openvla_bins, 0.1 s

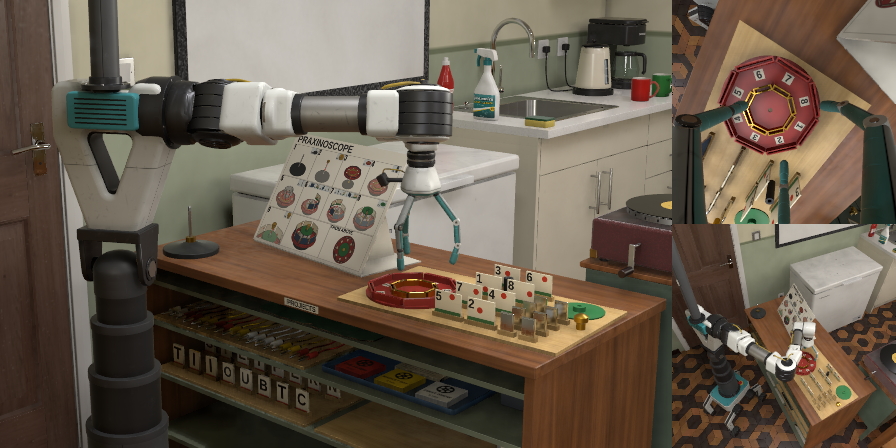R 181 73 2309, 1 97 25, 64 -20 74, 123, tips 0 -68 200, 59 34 200, -59 35 200. Base. Camera 1543, 0 -97 -25

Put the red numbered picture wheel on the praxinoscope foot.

125 134 125 128 128 128 181 128 128 128 128 128 128 128 128 128 128 128 128
